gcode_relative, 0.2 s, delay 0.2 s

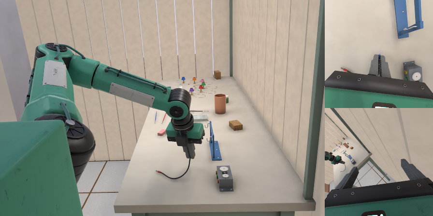R 525 -33 1087, 41 84 -36, 79 -52 -31, 110. L 293 690 853, 12 28 -95, 95 -33 3, 5. Camera 308 -167 1315, -10 94 -32, 99 8 -8

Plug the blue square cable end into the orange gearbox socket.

T1 G91 G1 X0.0 Y0.1 Z0.0
T2 G91 G1 X0.2 Y-19.9 Z-0.5 A1.1 B2.8 C-10.0 S0.0
